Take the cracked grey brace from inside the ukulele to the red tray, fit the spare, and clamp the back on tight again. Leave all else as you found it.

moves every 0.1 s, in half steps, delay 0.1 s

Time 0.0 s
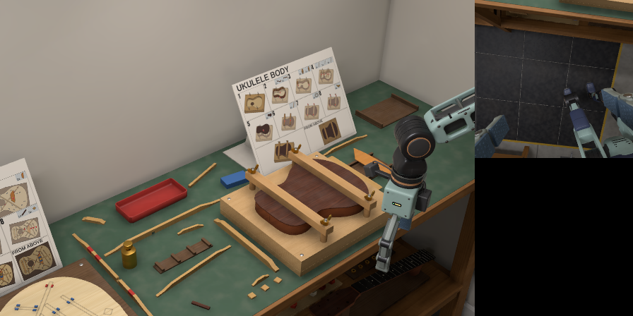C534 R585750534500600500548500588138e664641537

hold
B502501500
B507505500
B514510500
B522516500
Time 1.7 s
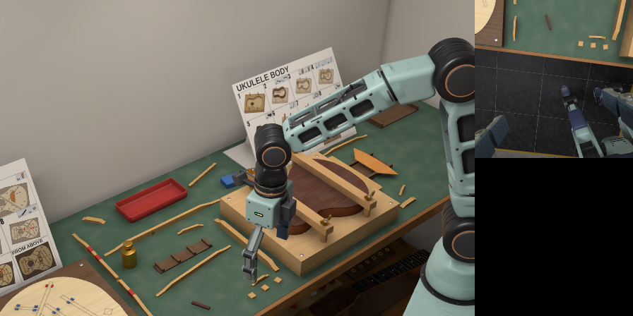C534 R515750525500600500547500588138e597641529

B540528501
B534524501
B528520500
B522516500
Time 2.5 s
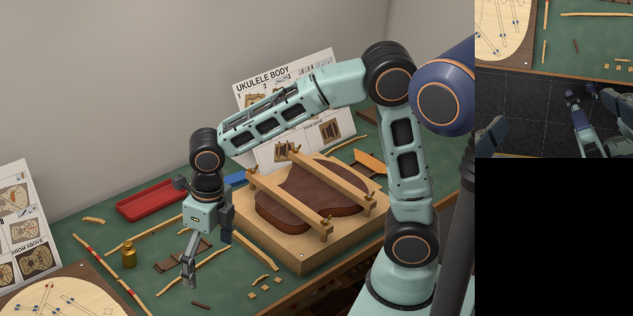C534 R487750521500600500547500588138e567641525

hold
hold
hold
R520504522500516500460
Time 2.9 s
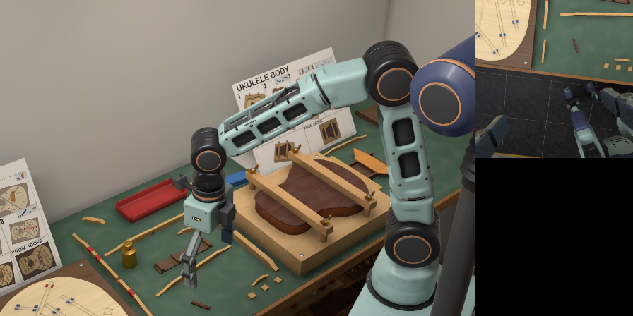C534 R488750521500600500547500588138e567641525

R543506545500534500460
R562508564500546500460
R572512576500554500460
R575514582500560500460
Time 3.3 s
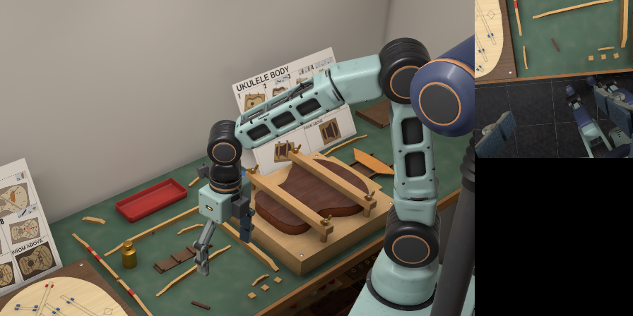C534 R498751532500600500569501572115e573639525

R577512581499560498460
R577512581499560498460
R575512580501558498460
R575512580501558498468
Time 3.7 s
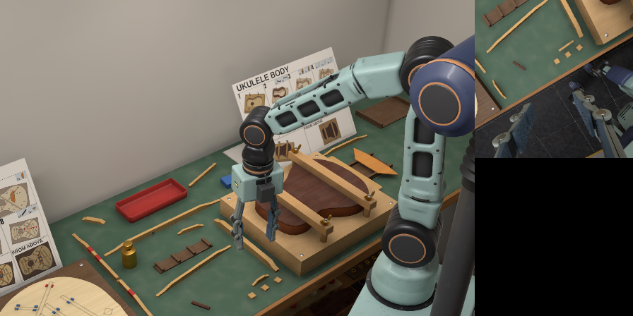C534 R514754550499600499594501535057e583638524

R578512583501560498500
R575512582502558499500
R575514580502558499500
R575514580501558498500
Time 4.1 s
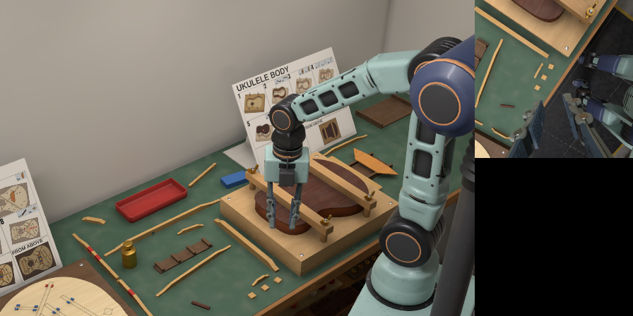C534 R530757568499600499600501491032e588638524

R578514583501560498500
R576512583501560498500
R576512583501560498500
R573516582501558498500
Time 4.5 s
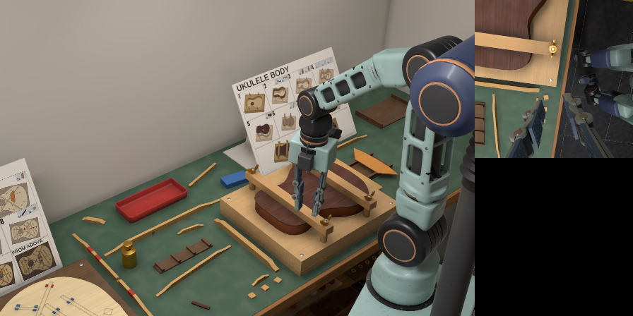C534 R546760586499600499585500448032e587638527

R567520573501552498500
R546530550501536498500
R522536527502518499500
R507526511
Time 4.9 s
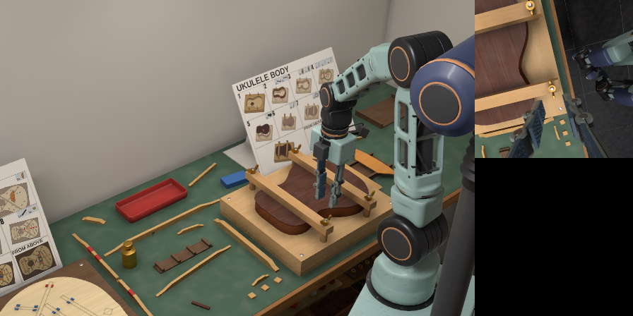C534 R558765600499600499564499423032e582639535

R501508502
R500500500501500498500
hold
hold
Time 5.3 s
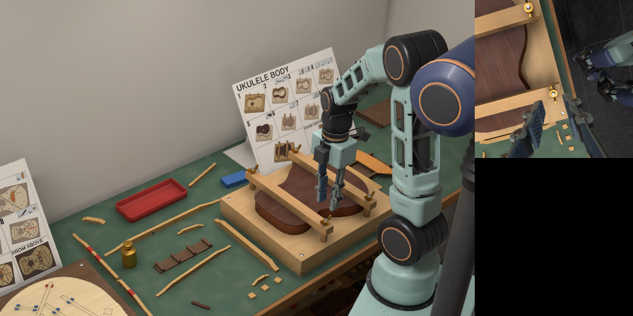C534 R559767600500600499563499422032e580640538

R500520500
R500540500
R498552501
R500552500502500501500
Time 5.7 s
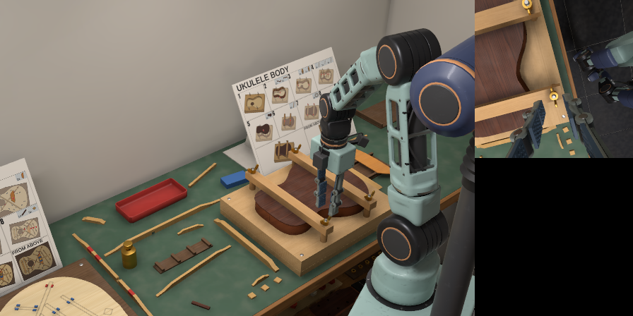C534 R559773600500600499563499422032e578641541

R499546498
R500534500502500499468
R500520500
R500506500500500500500
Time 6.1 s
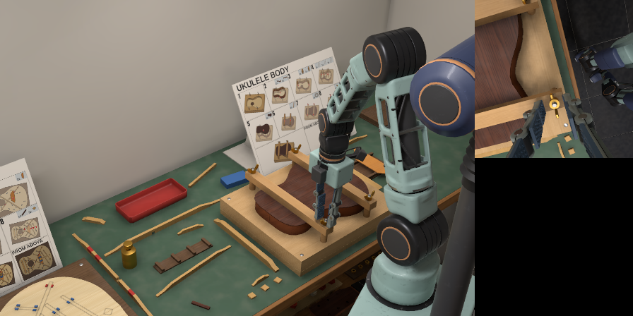C534 R559782600500600500563500422027e573643547

hold
hold
hold
R499498502500492500500
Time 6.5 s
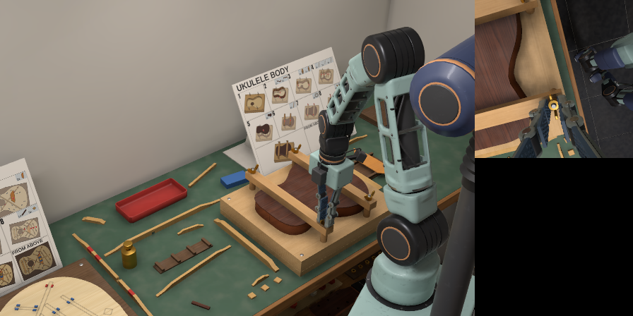C534 R559782600500600500563500422015e572643548

R499498502500454500500
R499498502500412500500
R499498502500392500500
R499498502500388500500
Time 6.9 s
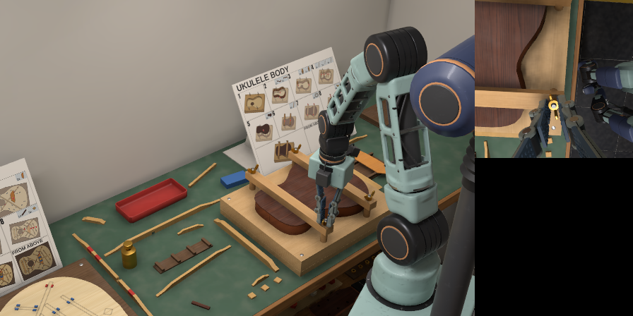C534 R559782600500600500589500455015e573643548

R499498502500386500500
R499498502500388500500
R499498502500388500500
R497498503500396500521
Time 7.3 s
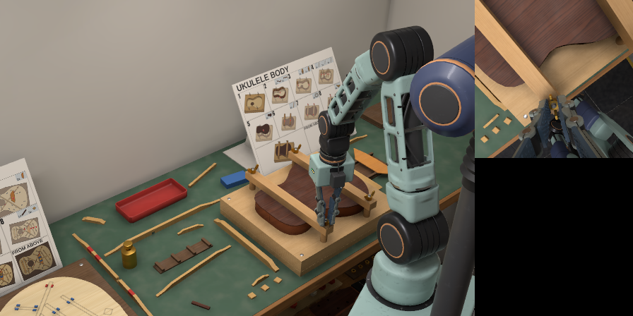C534 R559782600500600500593500536015e576643549

R497498503500432500500
hold
hold
hold
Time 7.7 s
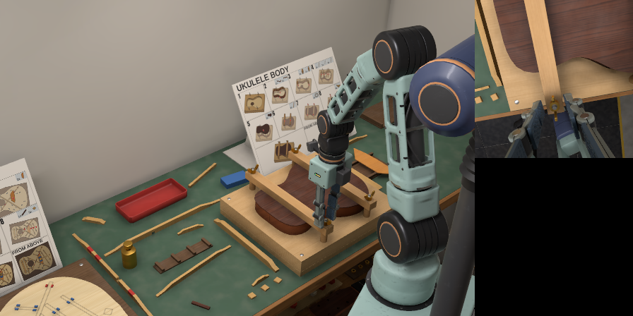C534 R558782600500600501572500569036e578643550

hold
R501496498
R501472498
R502450501500504500496
R519462516500528500500
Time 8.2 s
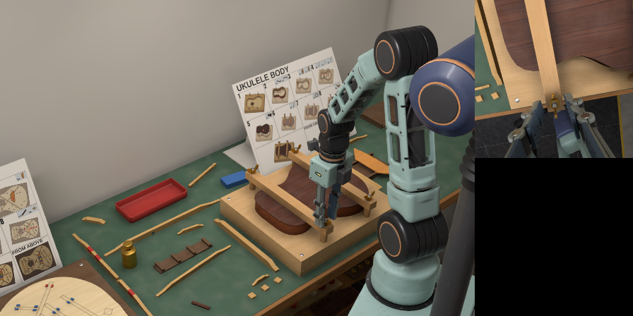C534 R559780600500600500572500569036e579642547

R539488531498556501500
R558502547498582501500
R568502553500598500500
R573502557502608499500
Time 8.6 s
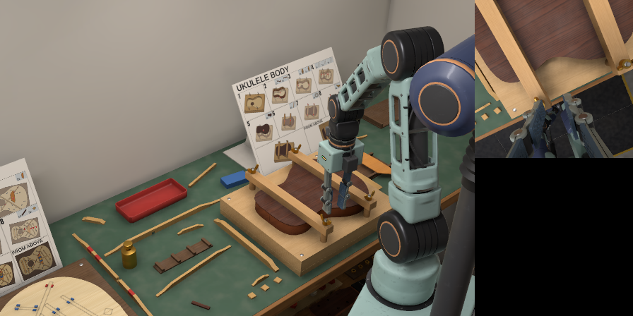C534 R566775606500600500592500538032e581642547

R574502559502610499500
R575502557500608500500
R570502554500602500500
R557502545501584498500
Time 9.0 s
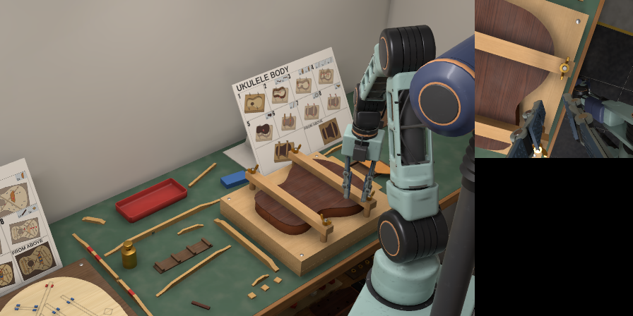C534 R581775619499600500591501459032e580645555

R539500531501558498500
R521500515502530499500
hold
hold
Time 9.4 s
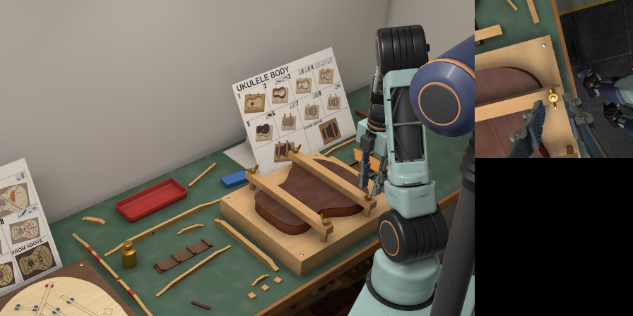C534 R591776626499600500563500422032e579647561

hold
R498514501
R499528502500500500500
R501532502
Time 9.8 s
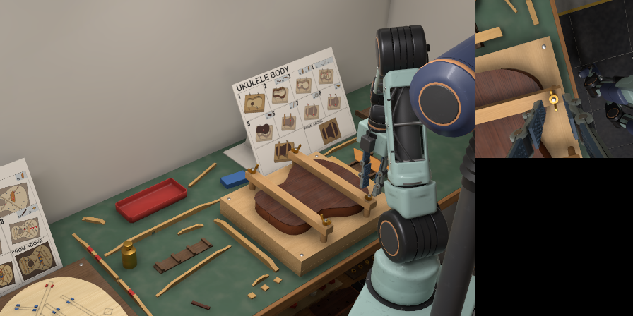C534 R591777626500600501563501422032e579648562

R502528499500500500468
R500516500
hold
R500500500
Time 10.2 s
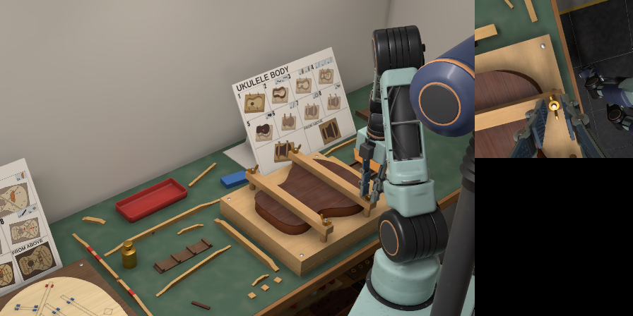C534 R591782627500600500563501422019e578650566

hold
hold
R498500501501492502500
R498500501500454500500
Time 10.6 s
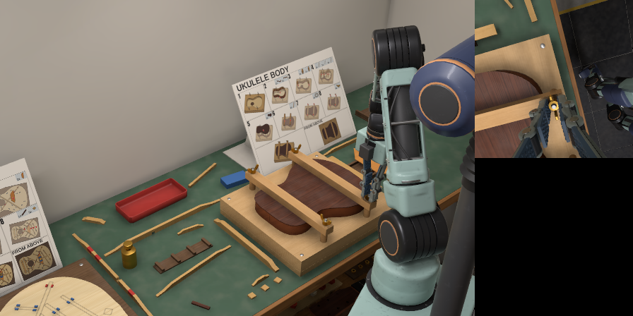C534 R591782626500600500563500422015e578650566

R498500501500412500500
R498500501500392500500
R500500500501388502500e536496497
R500500500501390502500
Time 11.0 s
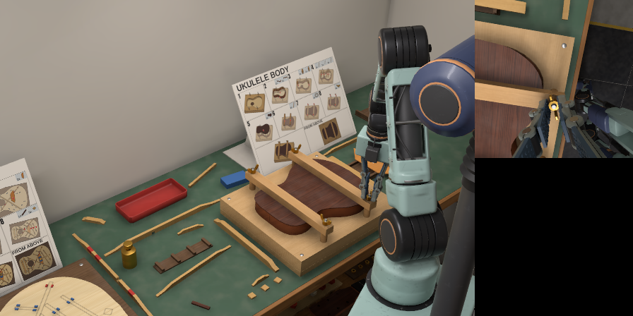C534 R591782626500600500594500466015e582649566

R500500500500390500500
R498500501500390500500
R498500501500396500521
R500500500500434500500
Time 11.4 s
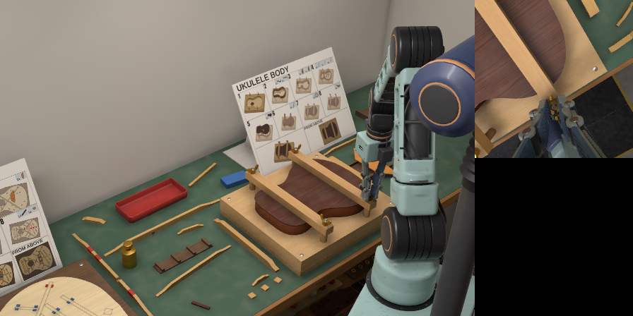C534 R591782626500600500589500546015e588649565

hold
R500500500
hold
hold
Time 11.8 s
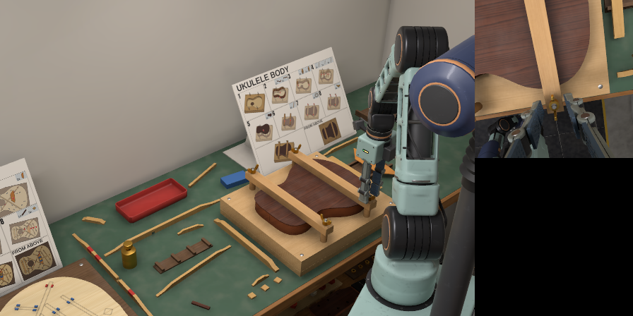C534 R591782627500600500572500569036e590649565

R500496500
R500472500
R496448501500502500496
R475460509500516500500
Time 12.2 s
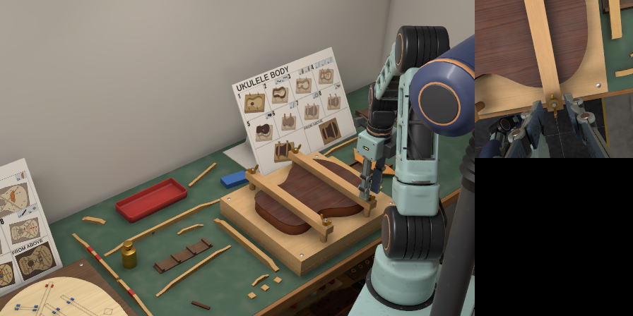C534 R590778627500600500572500569036e590648564

R447488520500532500500
R422502533498546501500
R409502539500556500500
R402502538500562500500
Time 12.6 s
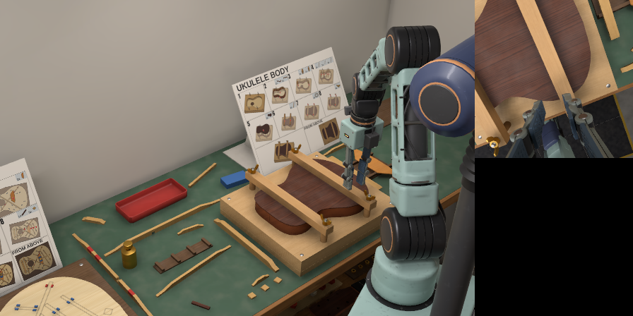C534 R578775632500600500588500547032e585648563

R399502539500562500500
R401502541500562500500
R401502539501562502500
R402500538501560502500
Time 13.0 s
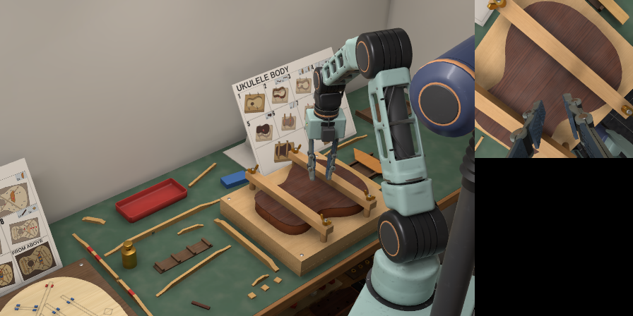C534 R556775640500600499600500502032e573653570

R401500541502562501500
R399502541502562499500e445538525
R399502539500562500500
R403502540501562502500
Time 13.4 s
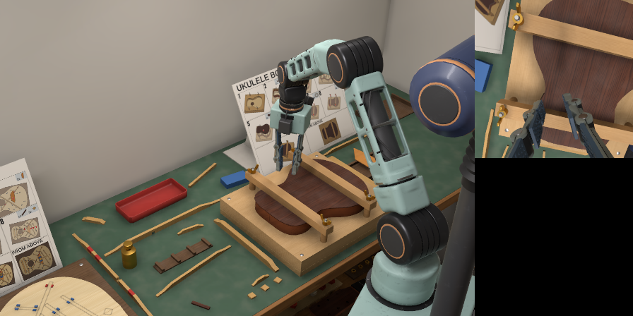C534 R534775648500600499590500457032e560661575

R407502539502560501500
R423502531502548501500
R445502521501532502500
R476500510501516502500
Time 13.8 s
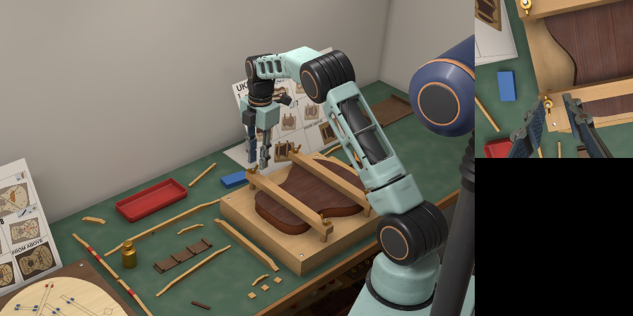C534 R515776655500600499567500425032e548672580

R493498504502506501500
hold
hold
hold
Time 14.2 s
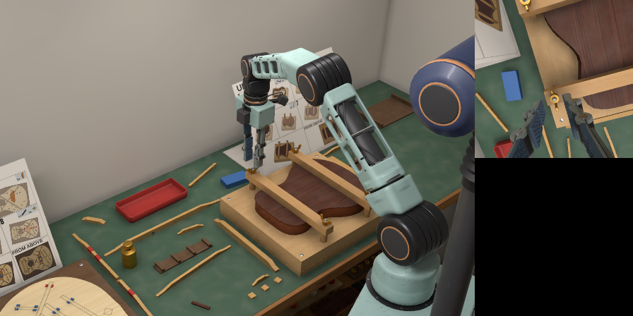C534 R513775656499600500563501422032e546674580

hold
R502500499
hold
hold
R501500502
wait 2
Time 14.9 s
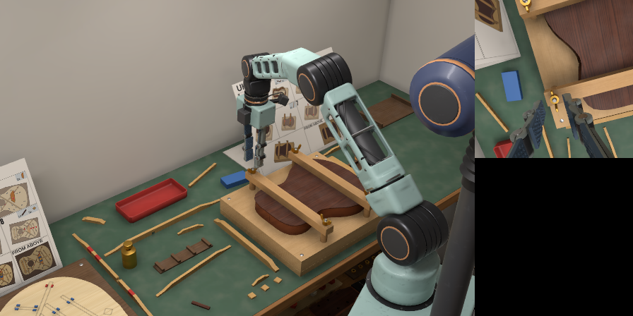C534 R514775656499600500563501422032e547674580

R499516498
R499530498
R498534499
R498526501500498500468
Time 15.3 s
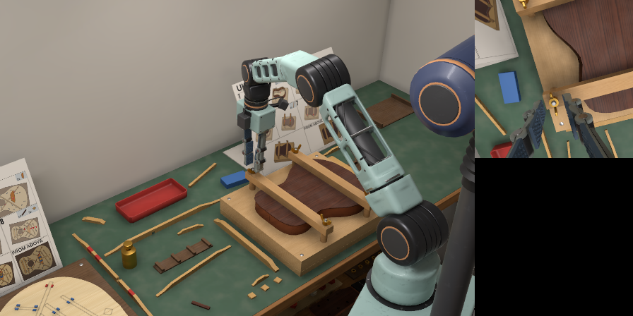C534 R514780656499600500563501422032e546675581

hold
R500506500500500500500
R500500500
hold
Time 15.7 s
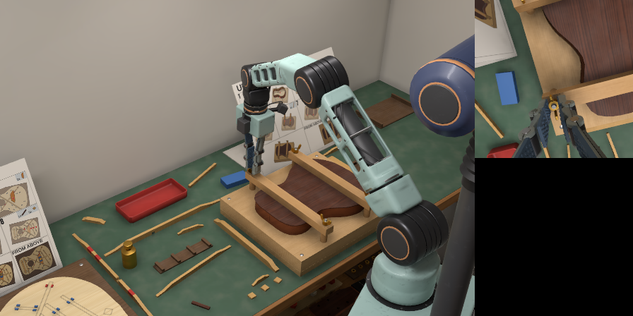C534 R513782655499600500563501423015e546676582

hold
R500500500500492500500
R500500500500454500500
R500500500500412500500
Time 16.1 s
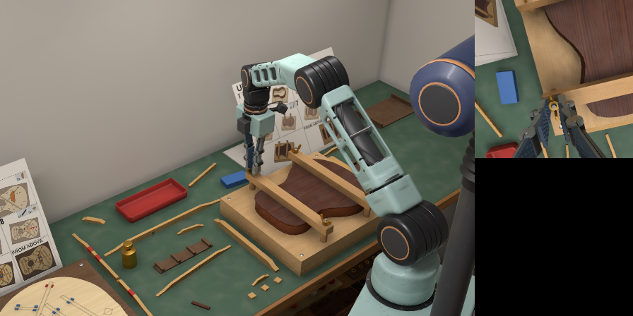C534 R513782655499600500568501427014e546676582

R500500500500394500500
R500500500500392500500
R500500500500390500500
R500500500500388500500
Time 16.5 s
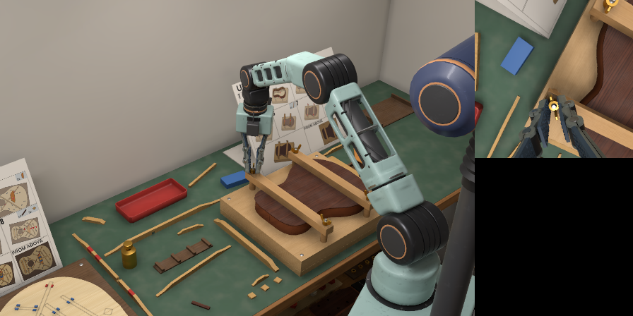C534 R513782655499600500600501496014e550676584

R500500500500390500500
R500500500500398500521
R500502500500436500500
hold
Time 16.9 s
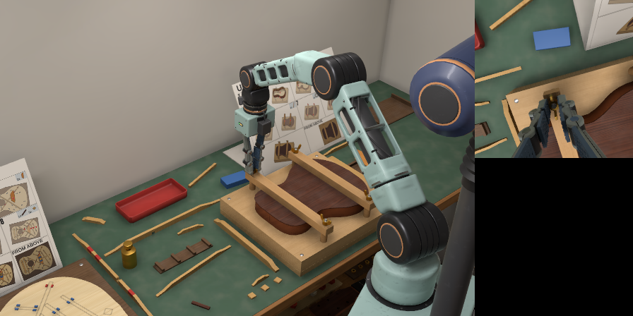C534 R513782655499600500575500566019e555675587

R498500501
hold
hold
R500496500
R502472499
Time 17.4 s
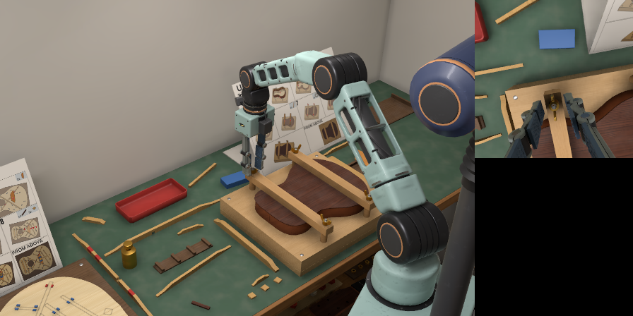C534 R513782656499600500572500569036e556676588

R504448501500504500496
R520460513500528500500
R539488531498556501500
R558504547498582501500
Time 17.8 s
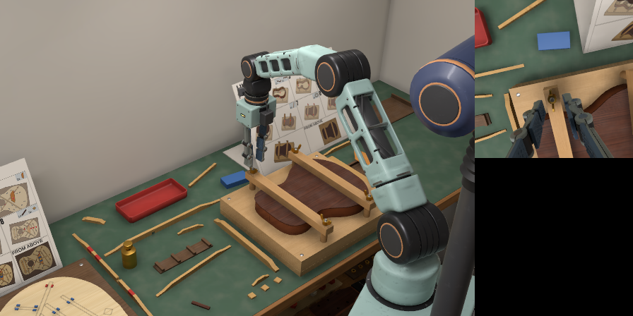C534 R515775656499600500577500563032e557673586

R566502555500598500500
R573502557500608500500
R573502557500608500500
R575504557500608500500
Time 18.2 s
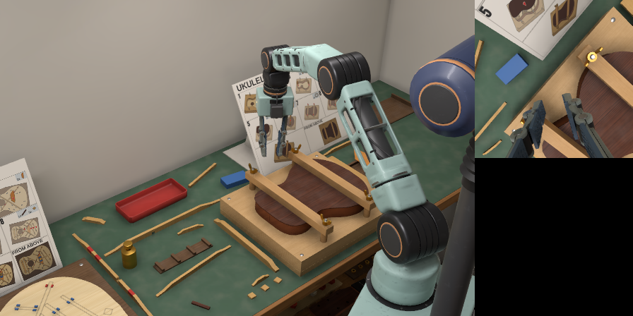C534 R528775668499600500600501499032e559677590

R568502554500602500500
R555500545500584500500
R539502531500558500500
R519502516502530499500
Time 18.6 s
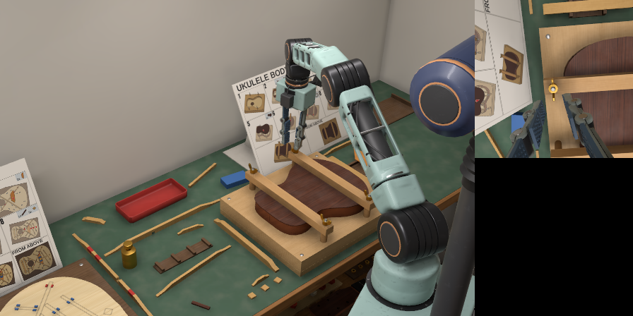C534 R543775680499600499573501431032e561685596

R505500505
hold
hold
R500500500
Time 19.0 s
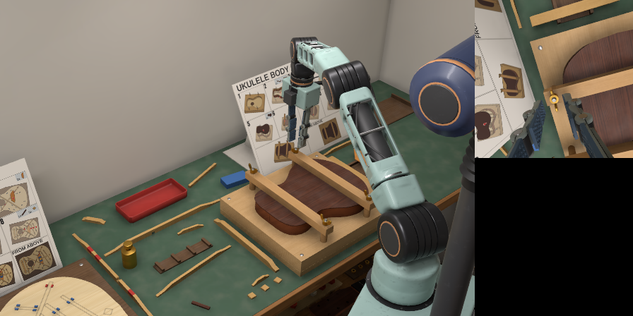C534 R545776682499600500563501422032e562686597

hold
R500508500
R500522500
R500532500
R500530500
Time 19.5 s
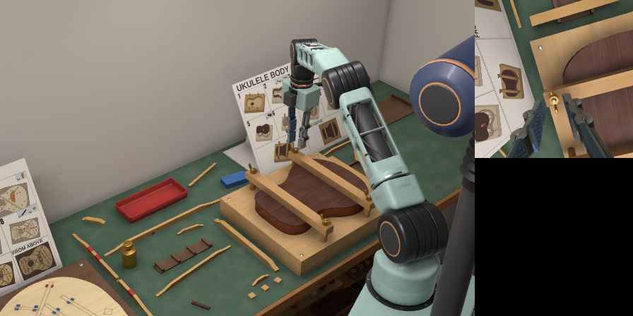C534 R545778682499600500563501422032e562687598

R499520498500500500468
R500510500
hold
R500500500
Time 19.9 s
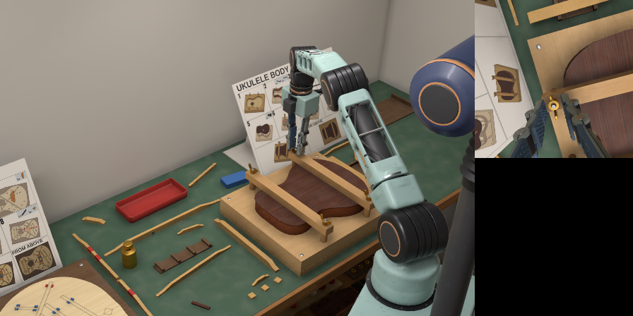C534 R545782682499600500563501422020e561688598

hold
hold
R500500500500474500500
R500500500500430500500
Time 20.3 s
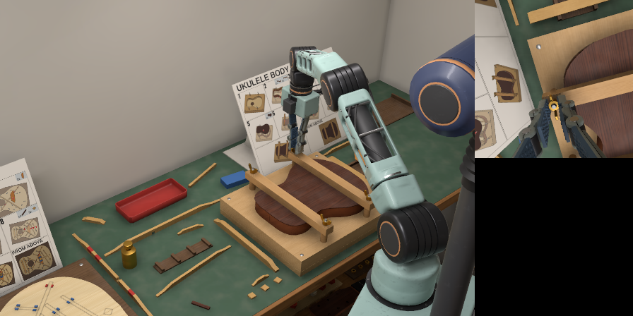C534 R545782682499600500563501422015e561688598

R500500500500400500500
R500500500500392500500
R500500500500390500500
R500500500500388500500
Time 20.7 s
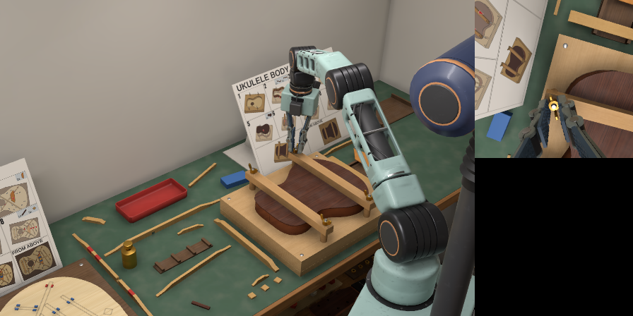C534 R545782682499600500597501476015e564688599

R500500500500392500500
R500500500500390500500
R500500500502412499521
R500500500500458500500
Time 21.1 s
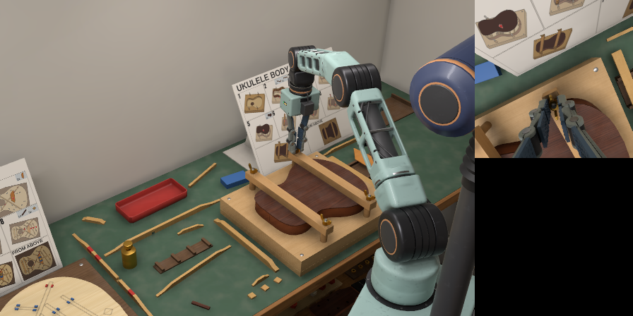C534 R545782682499600500583501555015e568688600

R500500500500490500500
hold
hold
hold
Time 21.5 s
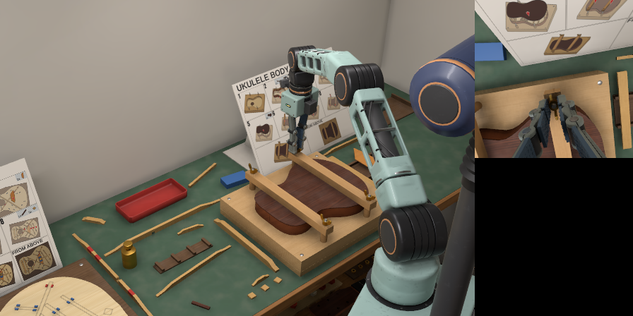C534 R545782682499600500571500570016e569688601

hold
hold
R500484500
R500458500
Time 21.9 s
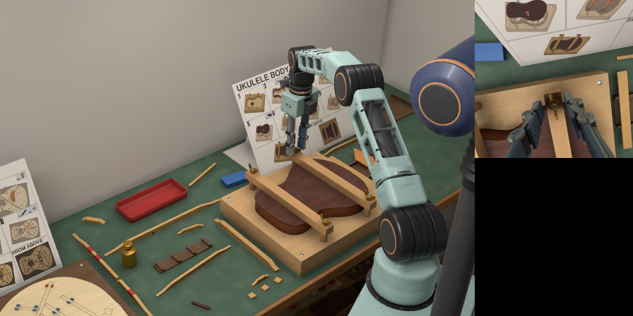C534 R545782682499600500572500570036e569688601

R511452495500514500514e514476490
R527478487500536500500
R549500481500560500500
R563508473498580501500
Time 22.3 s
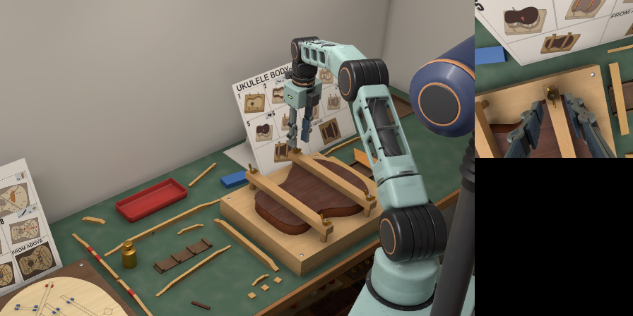C534 R548775680499600500580500560042e572683598

R570506467498592501500
R576508466500596500500
R574508468500596500500
R576508467498598501500
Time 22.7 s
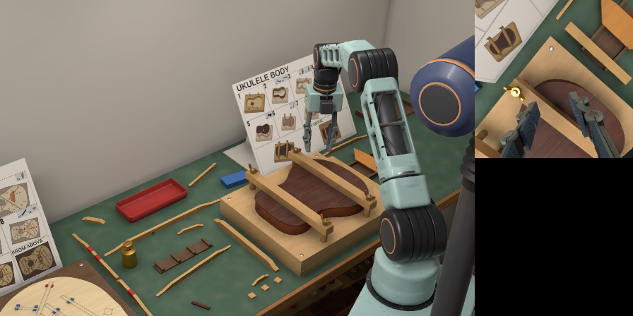C534 R563777674499600500600501499050e575674593

R572512469498594501500
R568520470499588498500
R552528476499566498500
R526536487500536500500
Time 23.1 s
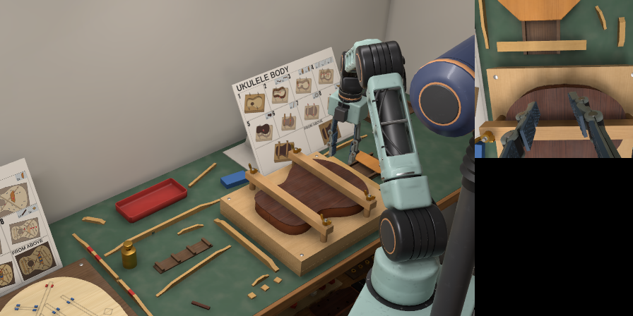C534 R579780668499600501575501434050e576669589

R511532495498514501500
R504516499498504499500
hold
hold
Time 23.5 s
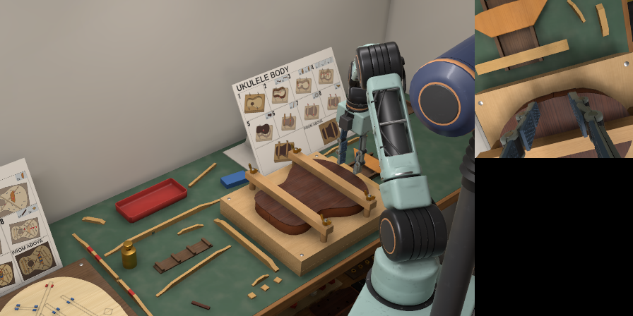C534 R583786666499600500563501422050e576671591

hold
R498510501
R498518499
R499522498
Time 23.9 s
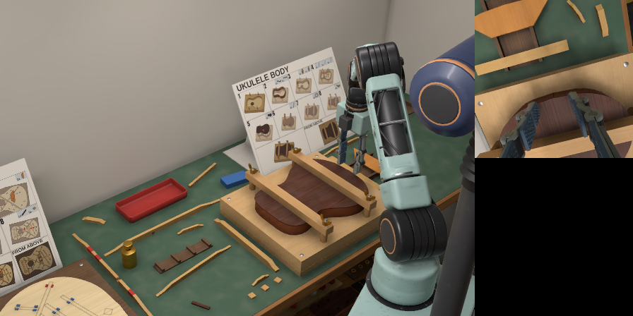C534 R583786666499600500563500422050e576671591

R497520497
R481512484
R463510470
R453510465
